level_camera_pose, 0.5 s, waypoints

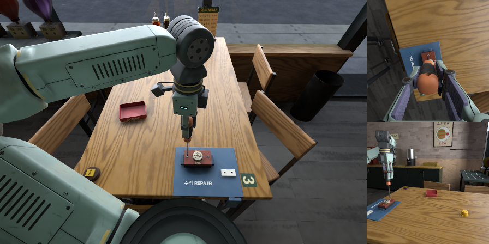R 10 387 306, 0 100 0, 21 0 98, 31. Base. Head 0 50. Camera 598, 0 77 64, 100 0 0
R503597326500600500521500598031 B500500500 E500500

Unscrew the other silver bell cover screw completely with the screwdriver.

R503597327500600500597500524022
